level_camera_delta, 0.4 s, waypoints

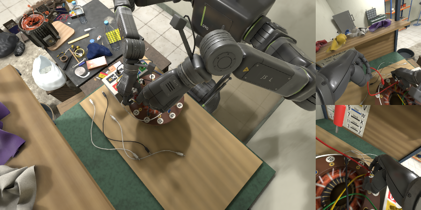R -116 653 284, 21 96 -17, -64 0 -77, 13, tips 17 27 107, 18 67 108, 6 44 74, -10 40 66, -21 39 59. L -40 416 190, -37 91 17, 73 17 66, 0, tips 18 -40 107, 19 -52 108, 6 -45 63, -10 -43 56, -22 -41 51. Base. Camera 832, -2 93 37, 100 2 0

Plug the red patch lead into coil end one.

R500498503500500500501t500500500i500500500m500500500r500500500l500500500 L500500501500500500501t502482488i503516488m500500501r500500500l500500500 B500500500
